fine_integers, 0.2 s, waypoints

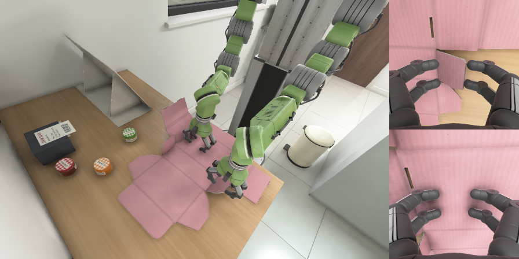R 534 -52 1, 1 1 -100, 1 100 1, 46, tips 19 -29 131, 18 32 130, -18 32 131, -18 -31 130. L 641 144 34, 0 -5 -100, 0 100 -5, 42, tips 18 27 131, 18 -31 131, -18 -31 131, -18 25 130. Base. Camera 981 203 619, -59 -37 -72, -63 77 11
53410,-5178,66,89,31274,133,4572,1890,-2932,13054,1842,3240,13041,-1842,3153,13072,-1842,-3051,13047,64055,14402,3391,69,31363,-812,4206,1846,2703,13069,1842,-3103,13063,-1842,-3088,13063,-1842,2540,12961,0,0,0

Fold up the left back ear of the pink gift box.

53018,-5255,-1588,137,31367,-14,5723,1925,-3054,13248,1842,4149,13582,-1842,3053,13162,-1842,-3181,13334,64185,15767,582,77,31323,-2528,4571,1849,3015,13030,1842,-3130,13052,-1842,-3110,13071,-1842,2898,13010,-6,16,-3
